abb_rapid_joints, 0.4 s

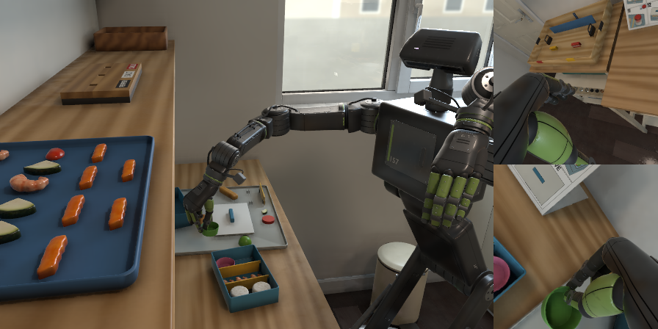R joints 85 35 -90 70 68 -57 34, 650 -204 97, -6 -3 -100, 99 14 -7, 0, tips 15 39 125, 17 52 126, 7 45 64, -10 41 58, -22 41 52. L joints 112 70 -65 122 83 -116 68, 376 334 375, -1 1 -100, -90 -43 0, 96, tips 15 12 123, 21 -106 124, 4 -106 125, -13 -107 122, -28 -104 102. Torso joints 450. Base. Camera 976 778 740, -40 -83 -40, -90 43 0
T_ROB_R: MoveAbsJ [84.7,34.7,-90.0,70.4,68.3,-57.3,33.6], vmax, fine, tool0;
T_ROB_R: g_MoveTo 0.0;
T_ROB_R: Set_thumb [15.0,39.0,124.6];
T_ROB_R: Set_index [17.1,52.1,125.8];
T_ROB_R: Set_middle [6.6,44.7,64.3];
T_ROB_R: Set_ring [-9.8,41.5,57.8];
T_ROB_R: Set_little [-21.5,40.7,52.3];
T_ROB_L: MoveAbsJ [112.1,69.9,-64.8,121.7,83.4,-115.5,68.3], vmax, fine, tool0;
T_ROB_L: g_MoveTo 96.0;
T_ROB_L: Set_thumb [15.0,12.0,123.1];
T_ROB_L: Set_index [21.1,-105.7,124.2];
T_ROB_L: Set_middle [4.0,-106.2,125.3];
T_ROB_L: Set_ring [-12.6,-106.9,121.5];
T_ROB_L: Set_little [-28.1,-104.4,102.2];
Set_torso [450.4];
Set_base [0.0,0.0,0.0];

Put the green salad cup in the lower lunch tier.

T_ROB_R: MoveAbsJ [85.3,32.9,-91.8,85.2,63.5,-59.2,40.3], vmax, fine, tool0;
T_ROB_R: Set_thumb [15.9,47.7,121.9];
T_ROB_R: Set_index [18.2,43.7,122.7];
T_ROB_R: Set_middle [6.6,44.8,64.3];
T_ROB_R: Set_ring [-9.9,41.3,58.0];
T_ROB_R: Set_little [-21.2,40.7,52.3];
T_ROB_L: MoveAbsJ [112.0,69.9,-64.9,121.7,83.3,-115.5,68.3], vmax, fine, tool0;
Set_base [0.0,0.1,0.0];
